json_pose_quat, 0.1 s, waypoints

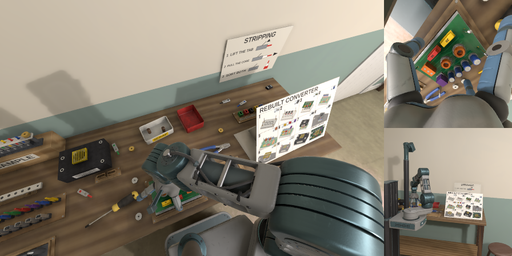R -62 369 84, 0 0 -100, -2 100 0, 136, tips 0 -78 158, 123 0 139, 0 77 159, -123 0 139. Base. Head 70 58. Camera -36 228 696, 18 50 -85, 94 -34 0
{"arm": {"position": [-0.062, 0.369, 0.084], "rotation": [0.002, 0.011, -1.000, 0.001], "gripper": 0.136, "thumb": [0.000, -0.078, 0.158], "index": [0.123, 0.000, 0.139], "middle": [0.000, 0.077, 0.159], "ring": [-0.123, 0.000, 0.139]}, "base": [0.000, 0.000, 0.000], "head": [1.220, 1.012]}

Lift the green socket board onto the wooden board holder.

{"arm": {"position": [-0.061, 0.369, 0.067], "rotation": [0.001, 0.008, -1.000, 0.000], "gripper": 0.124, "thumb": [0.000, -0.071, 0.159], "index": [0.120, 0.000, 0.142], "middle": [0.000, 0.066, 0.160], "ring": [-0.120, 0.000, 0.142]}, "head": [1.208, 1.012]}
